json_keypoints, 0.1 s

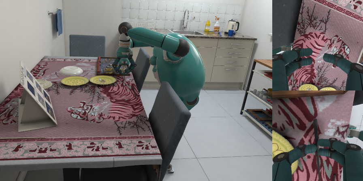R 374 -174 50, 0 1 -100, -100 -5 0, 2, tips 0 -11 129, 12 8 131, -12 8 131. L 401 498 288, 0 0 -100, 94 34 0, 21, tips 0 20 130, 12 -18 130, -12 -18 130. Base. Camera 450 1707 690, -9 -92 -38, -100 8 6
{"right": {"points": [374.7, -175.1, 169.6, 385.4, -173.4, 49.6, 363.4, -174.5, 49.6], "thumb": [0.0, -10.8, 129.0], "index": [11.5, 8.3, 130.5], "middle": [-11.5, 8.3, 130.6]}, "left": {"points": [401.9, 497.9, 408.5, 420.8, 504.8, 288.4, 381.9, 490.6, 288.6], "thumb": [0.0, 20.2, 129.7], "index": [11.5, -18.4, 130.3], "middle": [-11.5, -18.3, 130.3]}, "base": [0.0, 0.0, 0.000]}

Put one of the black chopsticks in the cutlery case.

{"right": {"points": [375.1, -179.5, 172.6, 384.7, -178.0, 52.6, 364.7, -178.7, 52.7], "thumb": [0.0, -9.2, 127.8], "index": [11.5, 5.9, 129.5], "middle": [-11.5, 6.6, 129.4]}, "left": {"points": [401.8, 497.9, 408.5, 420.8, 504.8, 288.4, 381.8, 490.6, 288.6], "thumb": [0.0, 20.7, 129.7], "index": [11.5, -18.5, 130.2], "middle": [-11.5, -18.4, 130.3]}, "base": [0.1, 0.1, 0.000]}
